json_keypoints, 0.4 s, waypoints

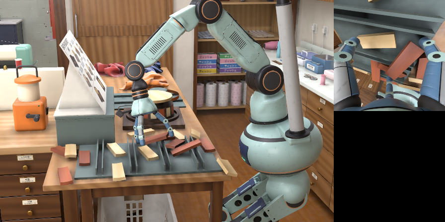R 419 209 51, -22 28 -93, -36 -91 -19, 140, tips 0 -78 147, 68 39 147, -68 39 147. Base. Camera 413 1728 633, -3 -95 -30, -100 3 0
{"arm": {"points": [445.7, 175.6, 162.9, 448.1, 282.6, 66.1, 390.6, 136.3, 35.4], "thumb": [0.0, -78.1, 147.0], "index": [67.5, 39.0, 146.5], "middle": [-67.6, 39.3, 147.0]}, "base": [0.0, 0.0, 0.000]}

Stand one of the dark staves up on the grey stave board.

{"arm": {"points": [450.2, 175.0, 176.3, 451.1, 281.9, 79.6, 395.7, 135.1, 48.9], "thumb": [0.0, -77.4, 146.9], "index": [68.0, 39.2, 146.2], "middle": [-67.5, 39.1, 147.1]}, "base": [0.0, -0.2, 0.000]}
